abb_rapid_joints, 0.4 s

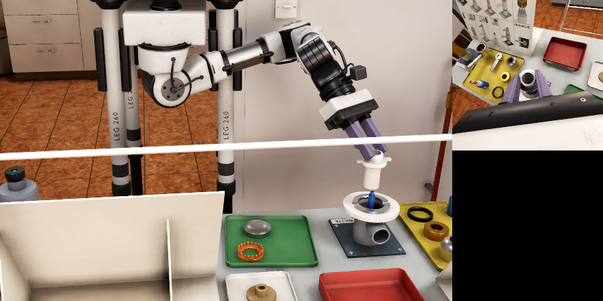R joints -112 103 76 116 108 64 -52, 631 431 206, 58 45 -68, 62 -78 1, 30. Torso joints 598. Camera 1633 124 663, -91 2 -41, 2 100 0
MoveAbsJ [-111.6,102.6,76.3,115.8,108.0,63.8,-52.0], vmax, fine, tool0;
g_MoveTo 30.2;
Set_torso [598.4];

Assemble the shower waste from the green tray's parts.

MoveAbsJ [-112.1,102.1,76.3,115.3,107.5,62.7,-49.6], vmax, fine, tool0;
g_MoveTo 20.9;
